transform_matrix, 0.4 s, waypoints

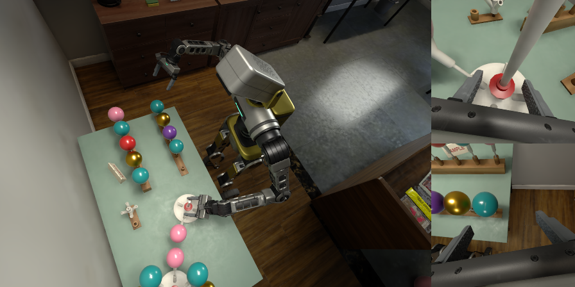R 350 -406 259, 51 20 -84, 38 -93 1, 110. L 402 256 73, 69 -38 -62, -49 -87 0, 70. Base. Camera 508 417 1207, -29 -36 -89, -92 35 16
right matrix: 0.775 0.376 0.508 0.350 0.318 -0.927 0.201 -0.406 0.546 0.006 -0.838 0.259; gripper: 0.110
left matrix: 0.536 -0.488 0.688 0.402 -0.303 -0.873 -0.383 0.256 0.788 -0.003 -0.616 0.073; gripper: 0.070
base: 0.000 0.000 0.000

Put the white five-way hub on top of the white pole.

right matrix: 0.775 0.376 0.508 0.351 0.318 -0.927 0.201 -0.406 0.546 0.006 -0.838 0.259
left matrix: 0.530 -0.486 0.695 0.390 -0.303 -0.874 -0.380 0.264 0.792 -0.009 -0.610 0.085; gripper: 0.038
